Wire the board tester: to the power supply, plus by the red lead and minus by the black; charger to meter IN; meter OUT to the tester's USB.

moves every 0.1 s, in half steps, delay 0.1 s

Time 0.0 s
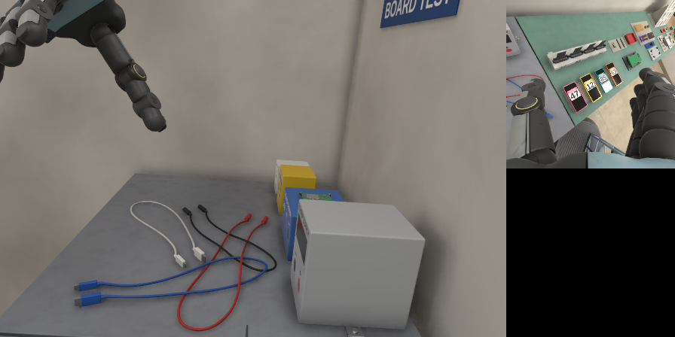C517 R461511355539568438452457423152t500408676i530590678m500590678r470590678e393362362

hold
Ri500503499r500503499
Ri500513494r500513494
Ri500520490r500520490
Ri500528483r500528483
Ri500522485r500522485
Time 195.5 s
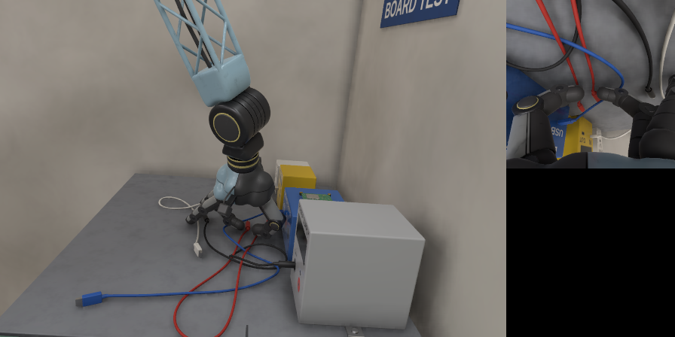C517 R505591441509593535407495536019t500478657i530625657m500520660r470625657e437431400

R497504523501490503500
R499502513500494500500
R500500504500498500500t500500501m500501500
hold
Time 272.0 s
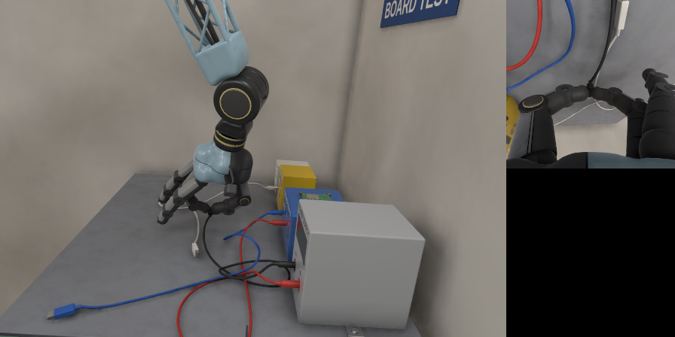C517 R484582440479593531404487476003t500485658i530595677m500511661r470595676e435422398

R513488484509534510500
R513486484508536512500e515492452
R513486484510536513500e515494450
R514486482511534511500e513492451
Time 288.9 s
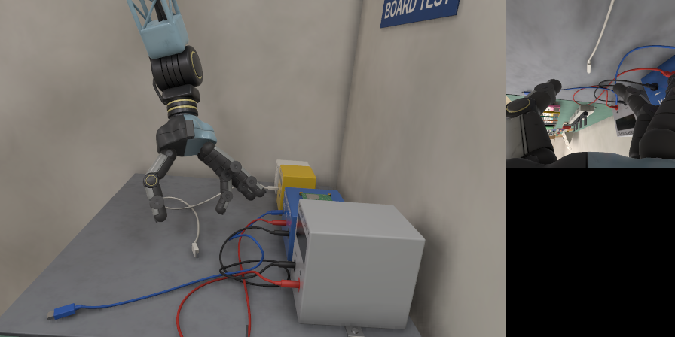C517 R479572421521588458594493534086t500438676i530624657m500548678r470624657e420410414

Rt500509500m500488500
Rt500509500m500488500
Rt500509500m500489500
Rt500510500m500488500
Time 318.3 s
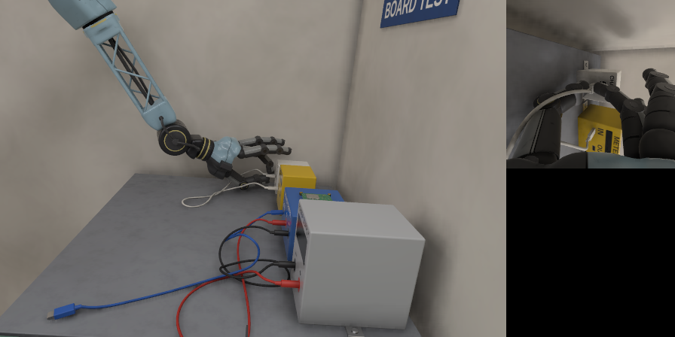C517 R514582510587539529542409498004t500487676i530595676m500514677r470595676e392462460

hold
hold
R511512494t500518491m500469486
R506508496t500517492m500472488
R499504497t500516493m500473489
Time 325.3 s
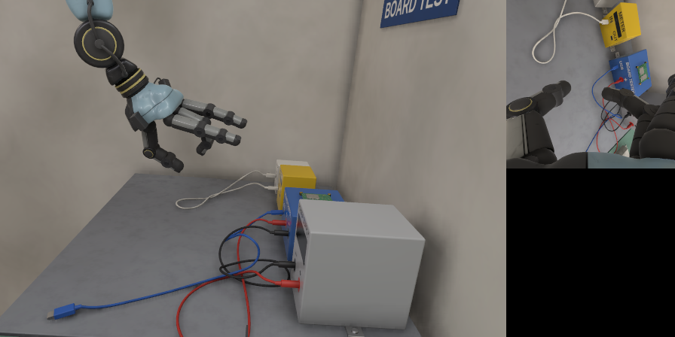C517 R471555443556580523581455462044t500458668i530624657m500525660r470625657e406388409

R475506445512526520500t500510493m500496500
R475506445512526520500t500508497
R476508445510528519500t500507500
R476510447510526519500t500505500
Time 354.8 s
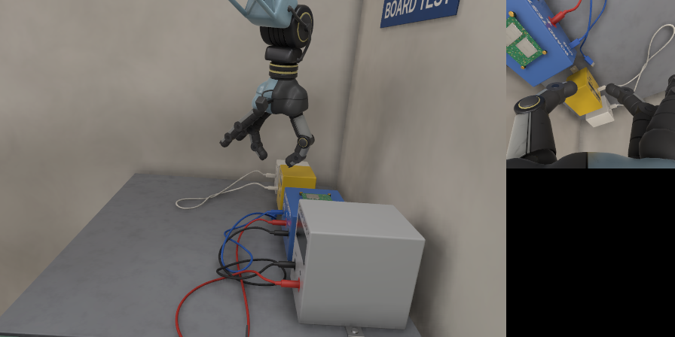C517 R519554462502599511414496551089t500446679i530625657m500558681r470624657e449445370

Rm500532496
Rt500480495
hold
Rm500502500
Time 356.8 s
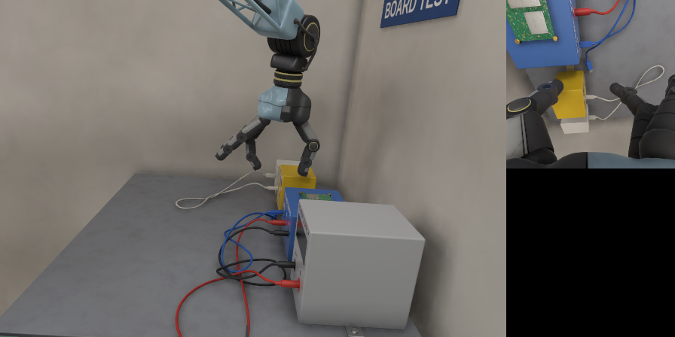C517 R519559461497600507400496508079t500441676i530625657m500543678r470624657e450453372

R503530499500488500500t500509500m500488500
R503530499500492500500t500510500m500488500
R500532500500494500500t500511500m500489500
R500530500501494498500t500512500m500495500
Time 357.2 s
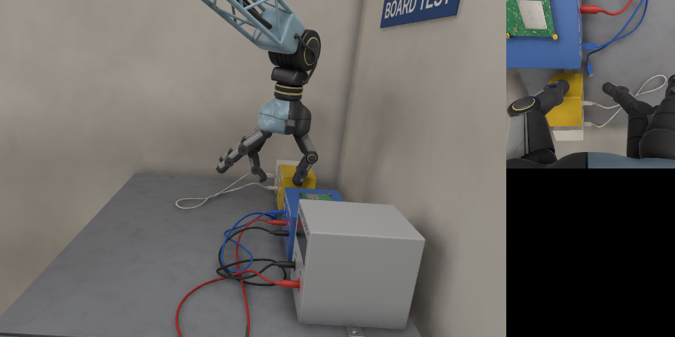C517 R519567461496600507400496499051t500453676i530625657m500528678r470624657e450459374

R501530498t500512500m500496500
R500528500500498500500t500512500
R500526500t500512500m500498500
R500524500t500501500m500498500
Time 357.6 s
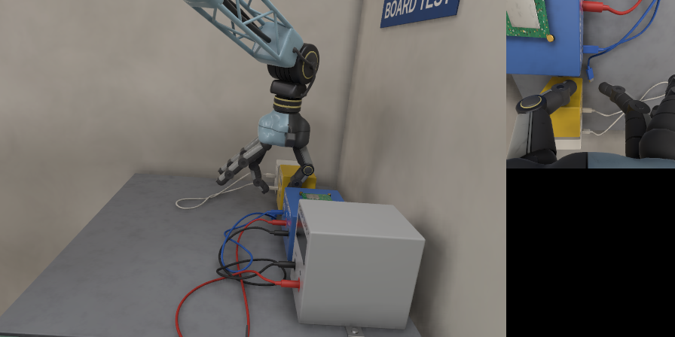C517 R519573461496600507400496497034t500467676i530625657m500524678r470624657e450463375

R500522500t500509497i500497503m500484494r500498501
R500520500t500502500i500500501m500499500r500500499e500518500
R500516500500502500500t500505500m500503501r500501499e502516494
R501514498t500503501i500501499
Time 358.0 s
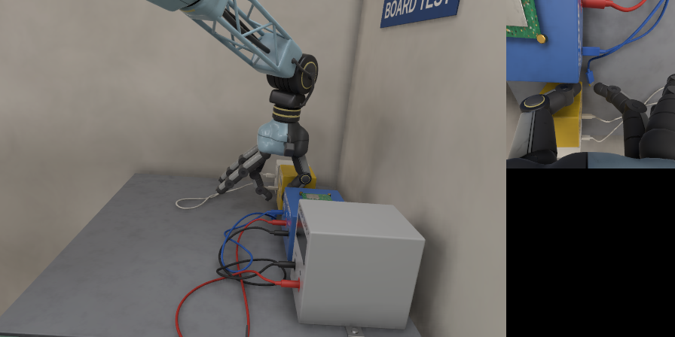C517 R519578461496600507400496497025t500471675i530624657m500519677r470624657e450467376

R500510500t500507498i500499501m500491497r500499501
Rt500502500i500501499m500502500r500500501
R500500500i500502498
Ri500502498
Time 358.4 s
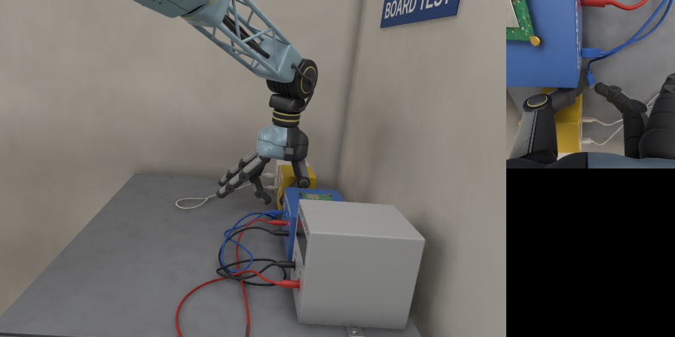C517 R519579461496600507400496497022t500475675i530623659m500521677r470625657e450468376

Rm500503501
R500502500i500503497r500501499
R500506500i500503497
R500510500
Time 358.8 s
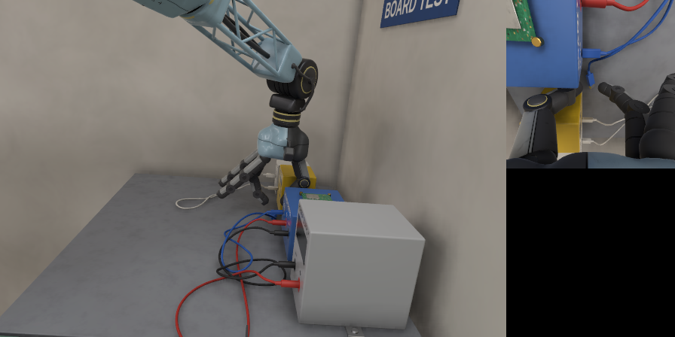C517 R519580461496600507400496497026t500474676i530623659m500524678r470624658e450468376

R500510500
R500510500
R500510500
R500510500
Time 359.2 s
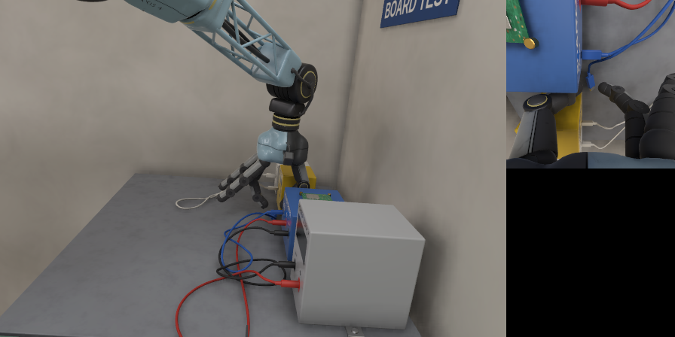C517 R519582461496600507400496497026t500474676i530622659m500524678r470623658e450470377

R500510500
R500510500
R500510500
R500510500
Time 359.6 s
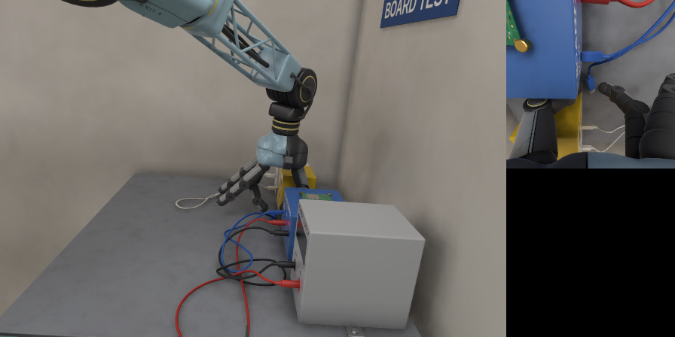C517 R520584461496600507400496498026t500474676i530622659m500524678r470623658e450471377

R500510500
R500510500
R499510502
R499508502
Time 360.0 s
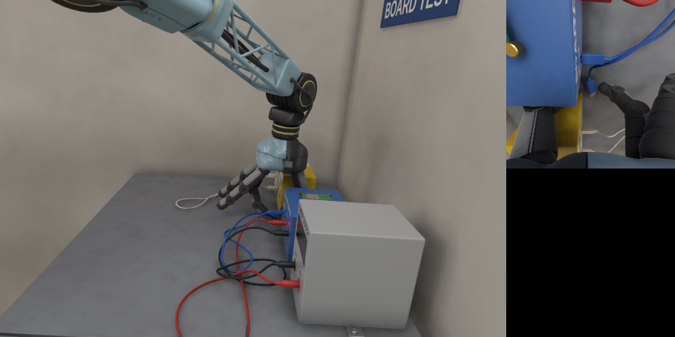C517 R520587461496600507400496497026t500474676i530622659m500524678r470623658e449473378

hold
hold
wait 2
R500502500
hold
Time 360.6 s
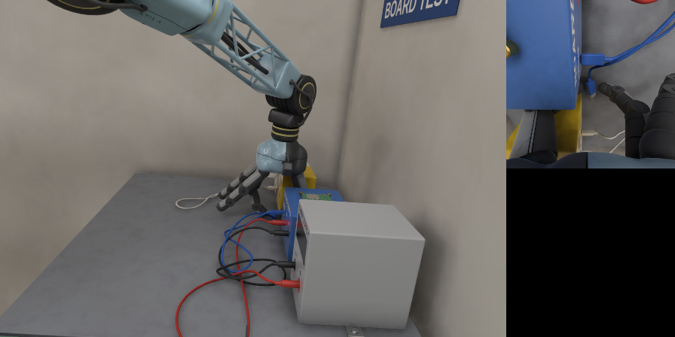C517 R520587461496600507400496497026t500474676i530622659m500524678r470623658e449473378

R498502499
R499502497
R501504498
hold
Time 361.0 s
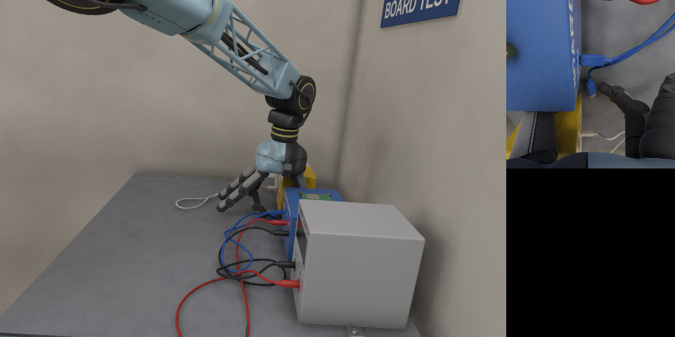C517 R520587461496600507400496497025t500475675i530622659m500524678r470623658e449473378

R498500499t500499501
hold
R500500500
hold
hold
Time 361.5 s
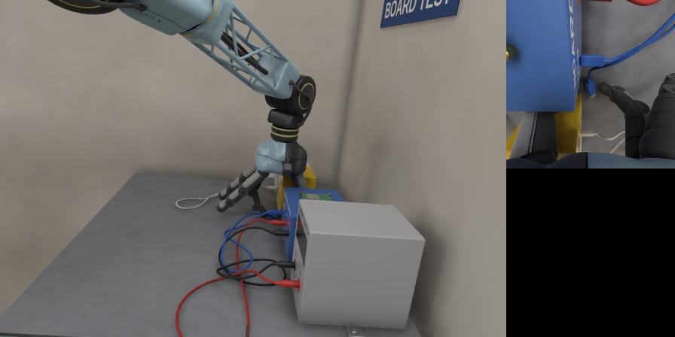C517 R519587461496600507400496497025t500475676i530622659m500524678r470623658e449473378

hold
Rt500503500i500502498m500497500
Rt500505500m500495500
R497500501t500505500m500495500
Rt500505500i500503497m500495500
R500500500501500498500t500505500m500495500
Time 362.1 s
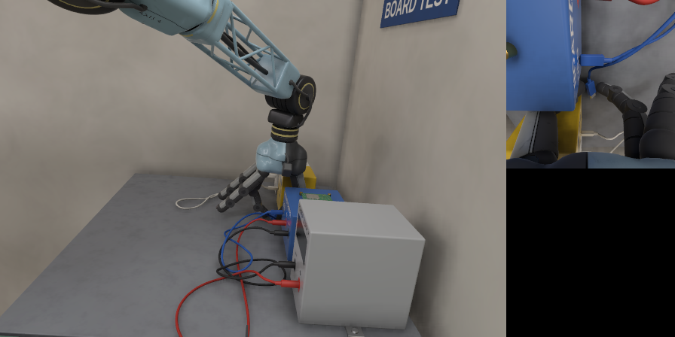C517 R519587461496600507400496497016t500479676i530621660m500518678r470623658e449473378

Rt500505500m500495500
Rt500505500m500495500
Rt500501499m500497498r500501499
Rt500503498i500501499m500492496r500498501
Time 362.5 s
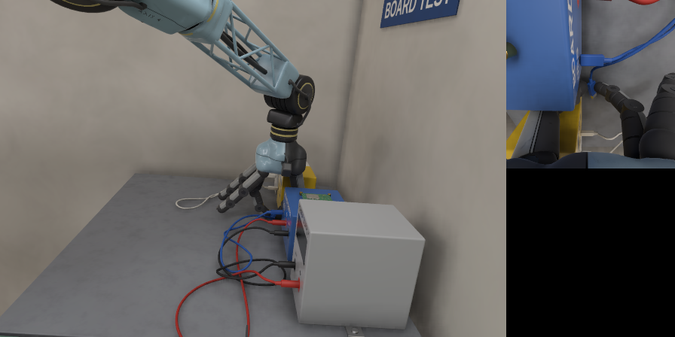C517 R519587461497600507400497497010t500483676i530621661m500516679r470623658e449472378

Rt500504498i500497503r500494505
Ri500494504r500493506
Rt500504499i500494504m500495499r500495504
Ri500494504r500497502
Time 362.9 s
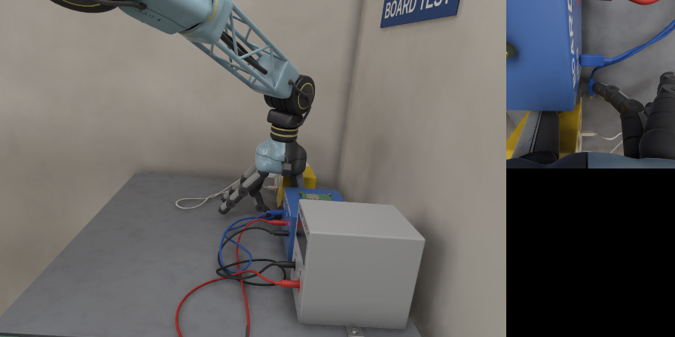C517 R519587461497600507400497497007t500484675i530614665m500513677r470615666e449472378

Ri500492505r500497502
Ri500492505m500494498
Ri500492505r500496502
Ri500493504r500496502
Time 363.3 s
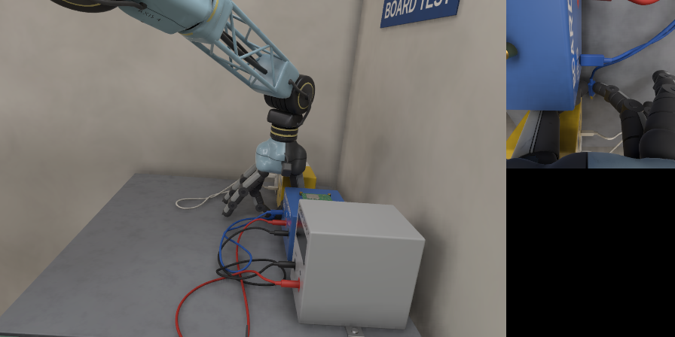C517 R519587461497600507400497497006t500484675i530606671m500513677r470611668e449472377

Ri500494503r500495503
Rr500494503
hold
Rt500504499m500493498r500495503
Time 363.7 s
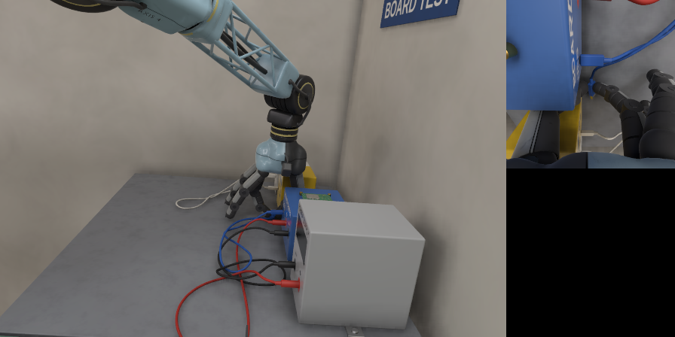C517 R519587461497600507400497497006t500484675i530600674m500513677r470604672e449472377

R500500500t500505498i500498501r500495503
R500498500i500497502r500494503
R500498500i500496502m500492497r500496502
R500498500r500497501
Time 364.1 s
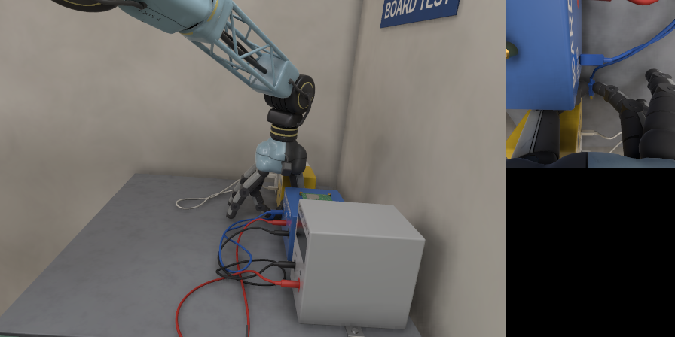C517 R519587461497600507400497497005t500485675i530598675m500513678r470598675e449472377

R500496500
Ri500498501r500498501
R500496500
hold
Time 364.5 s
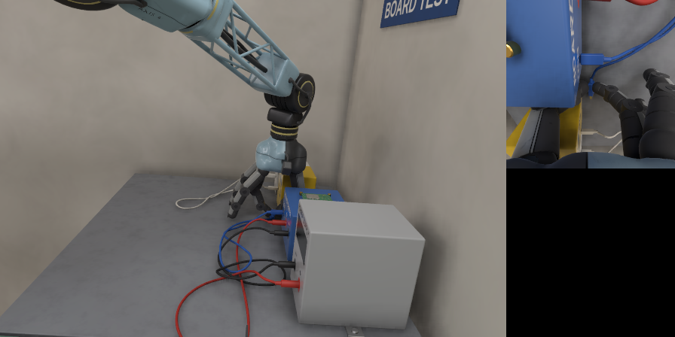C517 R519586461497600507400497497005t500485675i530595676m500512677r470596676e450472377

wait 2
R498502499
R498504499
R500506500t500504499i500502499m500494498r500501499
R500504500
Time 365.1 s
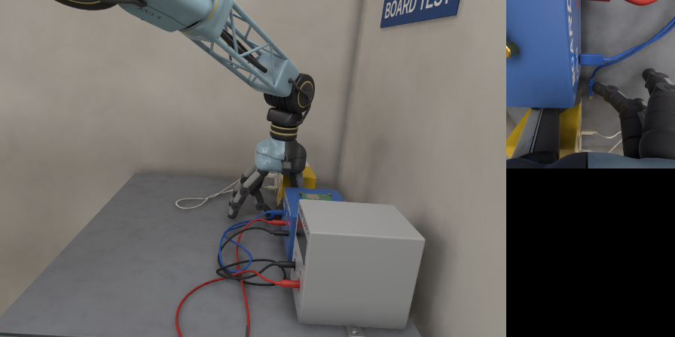C517 R519587461497600507400497497005t500485675i530595676m500512677r470595676e450472377

R498504499
R498506499i500503499r500502499
hold
R498508499
